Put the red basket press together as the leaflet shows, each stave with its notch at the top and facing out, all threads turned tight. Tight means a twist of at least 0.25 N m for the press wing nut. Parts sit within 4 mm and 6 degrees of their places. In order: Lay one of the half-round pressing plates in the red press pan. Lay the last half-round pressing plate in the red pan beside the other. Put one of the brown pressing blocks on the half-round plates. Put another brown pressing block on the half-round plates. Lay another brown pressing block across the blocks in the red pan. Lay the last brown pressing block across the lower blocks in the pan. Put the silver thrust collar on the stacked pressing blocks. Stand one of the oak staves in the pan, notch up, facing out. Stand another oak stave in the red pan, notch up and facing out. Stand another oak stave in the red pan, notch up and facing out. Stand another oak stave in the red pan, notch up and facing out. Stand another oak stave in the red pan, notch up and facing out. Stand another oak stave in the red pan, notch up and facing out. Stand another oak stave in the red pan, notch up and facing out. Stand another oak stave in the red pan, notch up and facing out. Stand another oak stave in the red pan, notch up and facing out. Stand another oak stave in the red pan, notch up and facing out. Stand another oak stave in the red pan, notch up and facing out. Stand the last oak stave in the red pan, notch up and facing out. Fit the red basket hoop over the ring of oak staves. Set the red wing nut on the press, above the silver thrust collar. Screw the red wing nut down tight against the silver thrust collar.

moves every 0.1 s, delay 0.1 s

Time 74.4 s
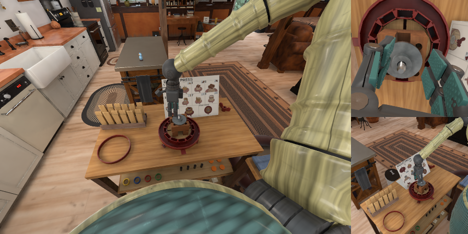C546 R493617381500600500508500600052e583490349

R439500517500495500500e447508521
R438508517500496501500e445513522
R439513516500496501500e445517521
R439515516500496501500e445520520
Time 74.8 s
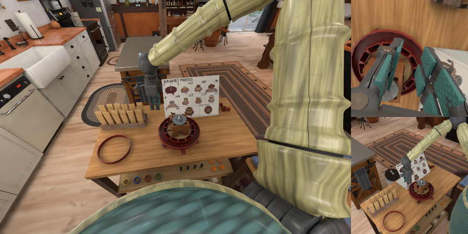C546 R467617389501600499502501600030e559495358

R439517517501496501500e446522518
R442517516501496501500
R444516515501496501500
R453513513501497501500
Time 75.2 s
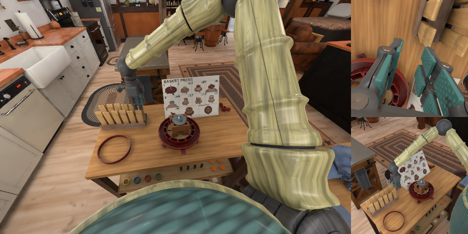C546 R439625397501600499495501600030e536505365

R468509509501498501500
R483505505
hold
R499500501
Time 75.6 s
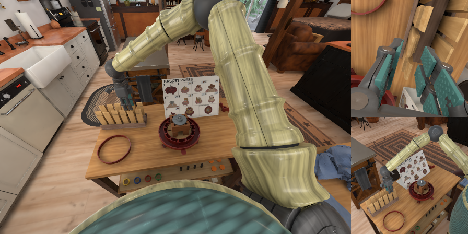C546 R430627400501600500493501600030e528510366

R500500501e504503502
Re503503502
hold
R500504500
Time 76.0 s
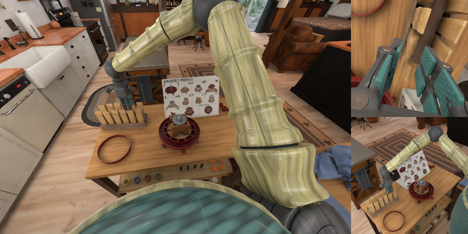C546 R430627400500600500493500600030e528510367

R499512500500499501500
R499521500
R500527501
R499525500
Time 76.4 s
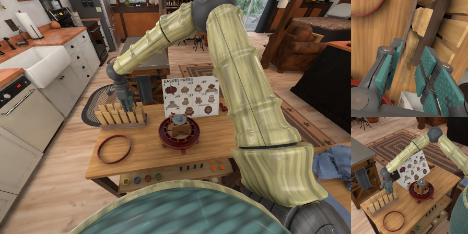C546 R429634400499600500493500600030e526514368

R499517499
R500508499500500500470
hold
hold
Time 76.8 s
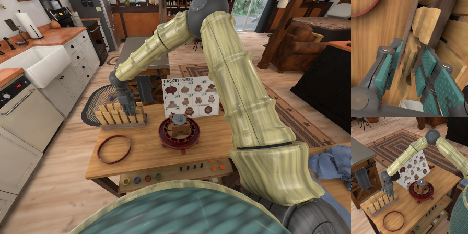C546 R429640400500600500493500600016e525516369

R500500500
hold
hold
R500496500
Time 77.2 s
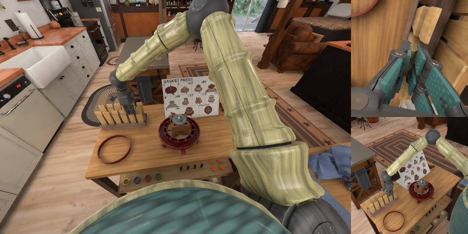C546 R429640400500600500493500600008e525516369

R500488500e507497500
R500473500
R500456500
R500444499
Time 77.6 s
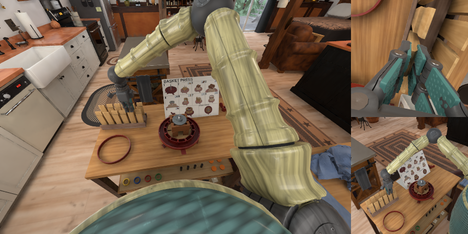C546 R429630400499600500493500600008e528511367

R500439499e515476488
R501438500e517478488
R504438501e516477487
R517452499499496500500
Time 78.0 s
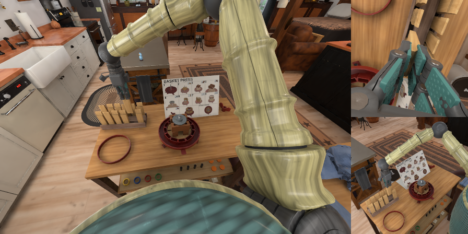C546 R431600400499600500492500600008e535501361

R537477497500489500500
R554501497500485500500
R559515499499485500500e555505504
R558522498499485499500e554511506
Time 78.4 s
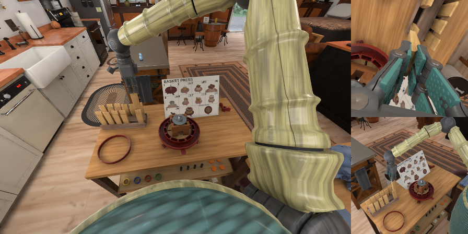C546 R450600399498600500474500596008e555498361

R557524497500485499500e552512504
R557523496500484499500e553512501
R558523496500484499500e552514499
R556523498500485499500e550516497
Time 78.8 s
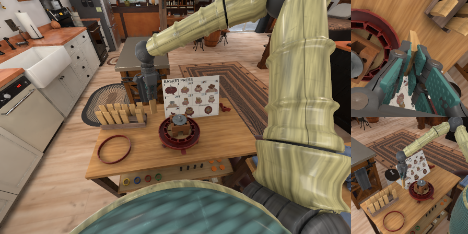C546 R475611397499600500452500587008e579504361

R552523498500485499500e548517496
R540520498500488499500
R524517498
R511512499
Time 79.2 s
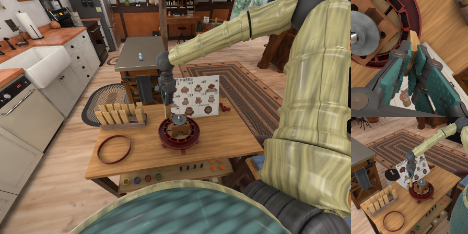C546 R493619396499600500438500578008e594509360

hold
hold
R500499499500499500500
hold
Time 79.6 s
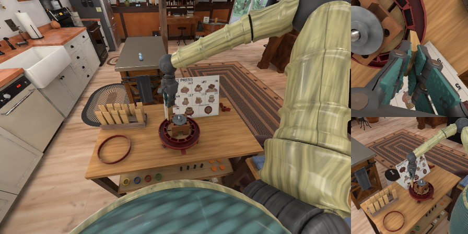C546 R494621396500600500437500578008e595510360

hold
hold
R501501498500501500500
R502502496
R502503496
